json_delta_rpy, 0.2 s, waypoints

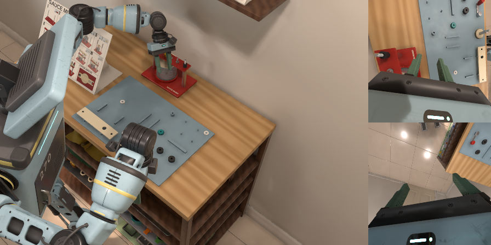R 417 -112 398, 0 1 -100, 0 100 1, 110. L 361 600 178, 22 -40 -89, -79 -60 8, 40. Base. Camera 581 -732 1450, -5 63 -77, 99 15 5

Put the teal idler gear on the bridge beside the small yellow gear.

{"right": {"position": {"x": 0.1, "y": 0.0, "z": 0.1}, "rotation": {"roll": -0.2, "pitch": 0.1, "yaw": 0.0}}, "left": {"position": {"x": 10.7, "y": -88.6, "z": -39.8}, "rotation": {"roll": 0.8, "pitch": -1.2, "yaw": -13.2}}, "base": {"forward": -0.6, "left": 0.4, "turn_left": 0.0}}
